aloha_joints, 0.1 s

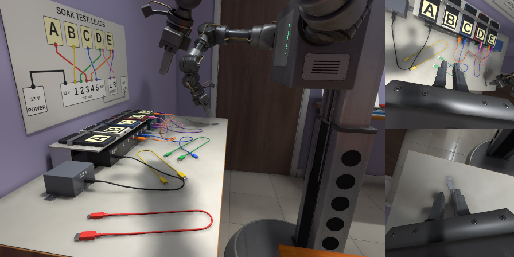R joints 98 18 -132 100 -71 24 137, 408 -264 64, -44 -24 -87, -47 88 0, 23. L joints 112 51 -93 129 -71 0 -6, 502 235 304, 39 -28 -87, 0 -95 31, 14. Torso joints 732. Base. Camera 314 873 321, 15 -95 -29, -99 -16 2
[1.957, 0.897, -1.622, 2.254, -1.241, -0.005, -0.102, 0.13, 1.702, 0.320, -2.296, 1.742, -1.231, 0.414, 2.383, 0.21, 0.732, 0.000, 0.000, 0.000]

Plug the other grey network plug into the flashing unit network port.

[1.957, 0.896, -1.622, 2.253, -1.242, -0.006, -0.102, 0.13, 1.697, 0.318, -2.297, 1.731, -1.230, 0.415, 2.379, 0.21, 0.732, 0.000, 0.000, 0.000]
